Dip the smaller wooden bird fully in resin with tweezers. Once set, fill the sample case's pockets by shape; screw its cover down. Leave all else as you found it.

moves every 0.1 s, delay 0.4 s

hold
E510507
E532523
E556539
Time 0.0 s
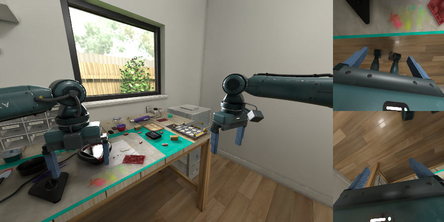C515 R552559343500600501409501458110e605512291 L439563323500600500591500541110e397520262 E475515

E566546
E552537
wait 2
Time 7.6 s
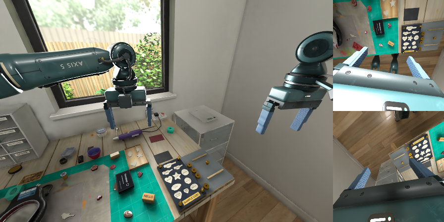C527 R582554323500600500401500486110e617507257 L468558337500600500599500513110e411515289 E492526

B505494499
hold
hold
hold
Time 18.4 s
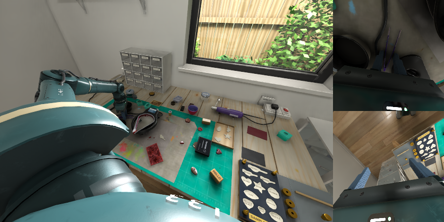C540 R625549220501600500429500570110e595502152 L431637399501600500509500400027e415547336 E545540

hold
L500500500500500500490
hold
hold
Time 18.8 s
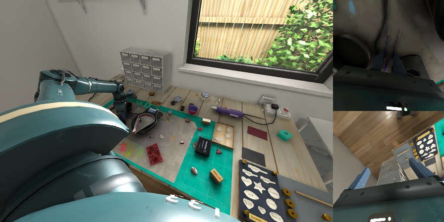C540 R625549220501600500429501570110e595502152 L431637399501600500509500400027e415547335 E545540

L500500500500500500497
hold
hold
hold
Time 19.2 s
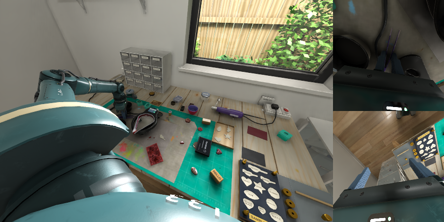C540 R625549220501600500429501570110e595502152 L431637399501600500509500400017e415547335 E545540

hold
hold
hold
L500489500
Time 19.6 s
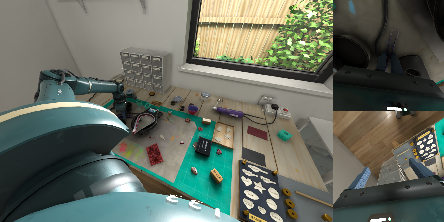C540 R625549220501600500429501570110e595502152 L431637399501600500509500400015e415547335 E545540

L500476500
L500464500
L502459499499498501500
L510464490498490504500
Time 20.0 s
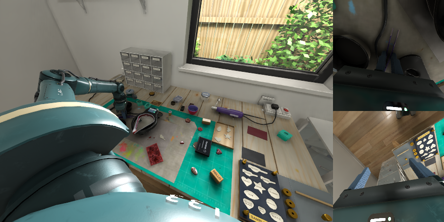C540 R625549220501600500429501570110e595502152 L431637399501600499509499400015e415547335 E545540

L518472479497482507500
L525481471496474510500
L529489467496470511500
L531493465495468512500
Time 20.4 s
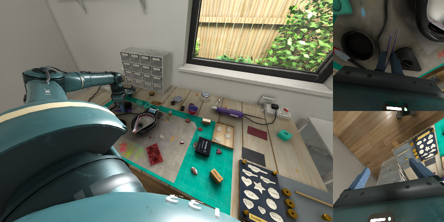C540 R625549220501600500429501570110e595502152 L432621398500600499512499401015e410544332 E545540

L531494466494468511500
L534494468493467510500
L536494470491467508500
L537494473490468507500
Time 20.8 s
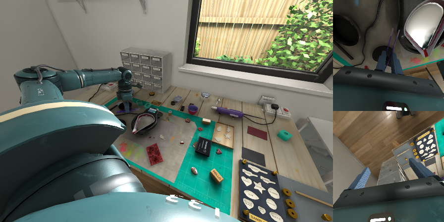C540 R625549220501600500429501570110e595502152 L443614385488599491549498413015e408543330 E545540

L539494475490467506500
L539494477490467504500
L539494478489467503500e513500510
L538494480489467502500
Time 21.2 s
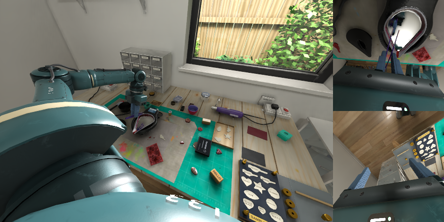C540 R625549220501600500429501570110e595502152 L458611371484595472585498447015e414544335 E545540

L537494484489468500500
L536495486489468498500
L535496488489468497500
L532498489490469496500
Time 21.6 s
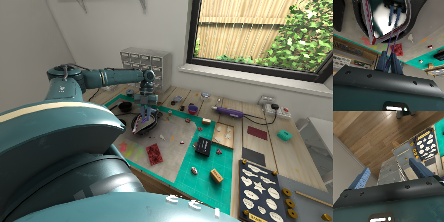C540 R625549220501600500429501570110e595502152 L475609361498587452600499493015e420545339 E545540

L529502491491472496500
L522512493493479497500
L515521496496486498500
L508522498498493499500
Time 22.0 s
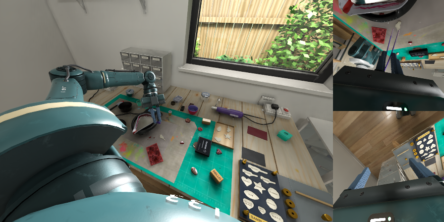C540 R625549220501600500429501570110e595502152 L490607355527578443591499541015e421546340 E545540

L502519499
L499512500
hold
L500500500
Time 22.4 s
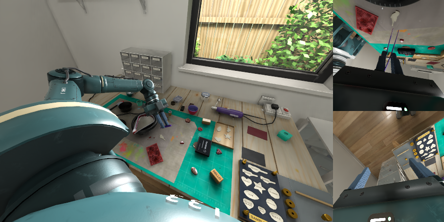C540 R625549220501600500429501570110e595502152 L499612352545571446576500565015e419547338 E545540

hold
hold
hold
L504504494
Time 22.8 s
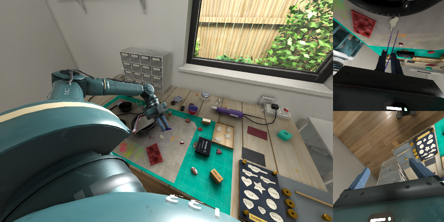C540 R625549220501600500429501570110e595502152 L499617352546571446576500565015e420548339 E545540

L508508488500499500500
L510510485
L510509485
L509509486
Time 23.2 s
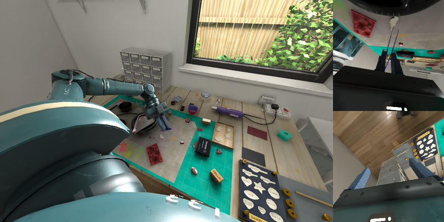C540 R625549220501600500429501570110e595502152 L499617352546571446576500565015e420548339 E545540

L508508489
L505508494500499500500e503499502
L501507498
L500507500
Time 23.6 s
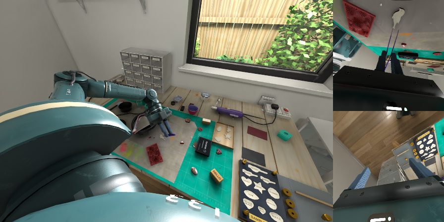C540 R625549220501600500429501570110e595502152 L504621346546571447575500566015e421549339 E545540

L500507500
L500504500
hold
L500500500
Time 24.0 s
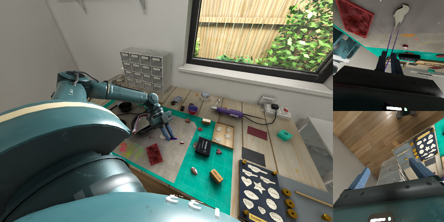C540 R625549220501600500429501570110e595502152 L505624343547571447575500566015e422550340 E545540

hold
hold
hold
R500499500 L500499500
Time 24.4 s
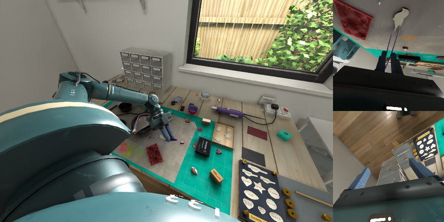C540 R625549220501600500429501570110e595502152 L505626343547571447575500566015e423550340 E545540

hold
hold
hold
L500500500500500500492
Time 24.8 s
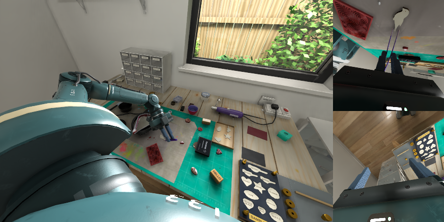C540 R625549220501600500429501570110e595502152 L505626343547571447575500566015e423550340 E545540

L500500500500500500492
L500500500500500500497
hold
L500495500
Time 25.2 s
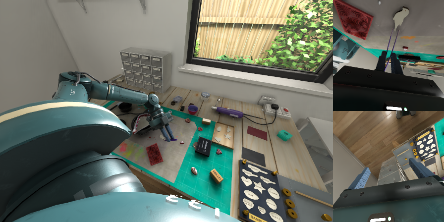C540 R625549220501600500429501570110e595502152 L505625343547571447575500566014e423550340 E545540

L500485500
L500474500
L500467500
L497466503
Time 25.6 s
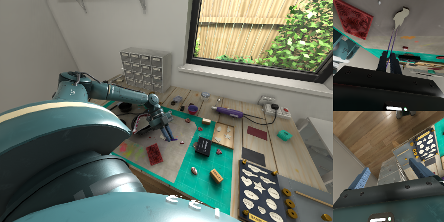C540 R625549220501600500429501570110e595502152 L505625343547571447575500566011e423550340 E545540

L490470509
L482479516
L474490523
L470497527
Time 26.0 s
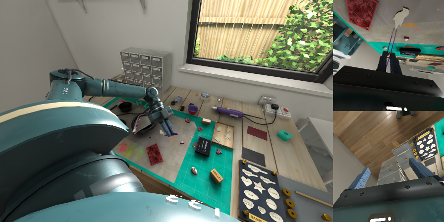C540 R625549220501600500429501570110e595502152 L505613343547571447575500566011e420548339 E545540

L468500528
L468501528
L469500527
L475502522
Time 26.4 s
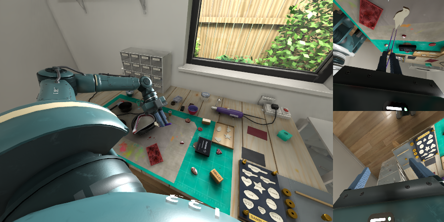C540 R625549220501600500429501570110e595502152 L496606351547571447575500566011e415545336 E545540

L485507513
L493509506
hold
hold
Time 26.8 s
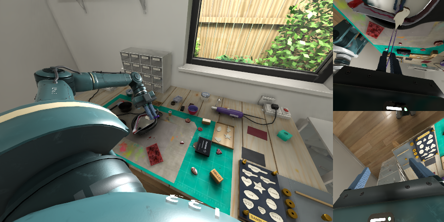C540 R625549220501600500429501570110e595502152 L483606363547571447575500566011e414545335 E545540

hold
L500500500
L500501500
L500505500
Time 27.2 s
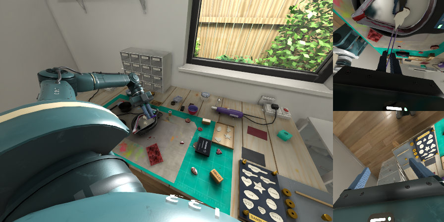C540 R625549220501600500429501570110e595502152 L480609366546571447575500566011e415546336 E545540

L500509500
L500511500
L500512500
L500512500
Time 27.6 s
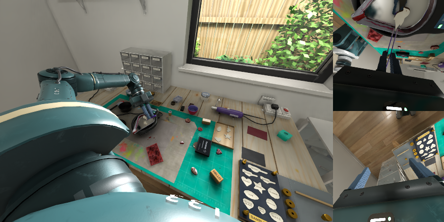C540 R625549220501600500429501570110e595502152 L480609366546571447575500566011e415546336 E545540

L500511500
L500506500
hold
L500500500
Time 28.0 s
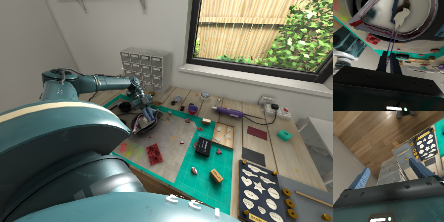C540 R625549220501600500429501570110e595502152 L480614366546571447575500566011e417547337 E545540

L500499500
L500492500
L500484501
L500480500
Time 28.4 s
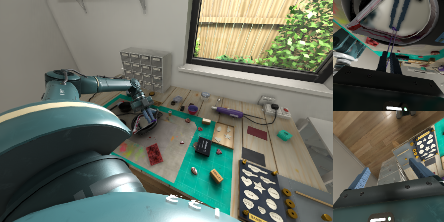C540 R625549220501600500429501570110e595502152 L480616366546571447575500566011e417548337 E545540

L502479498
L511485491
L521493481
L528498475
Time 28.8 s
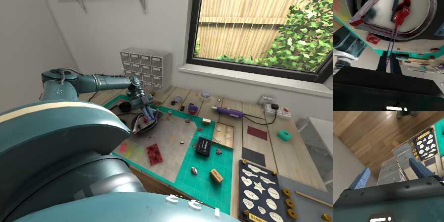C540 R625549220501600500429501570110e595502152 L480612366546571447575500566011e416547337 E545540

L531499472
L533500471
L533501471e506499505
L530507474e508499508
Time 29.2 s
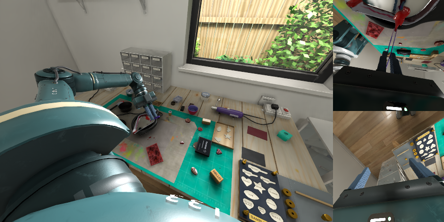C540 R625549220501600500429501570110e595502152 L486606360546571447575500566011e414545335 E545540

L525514478
L514525488
L504534496
L500531500
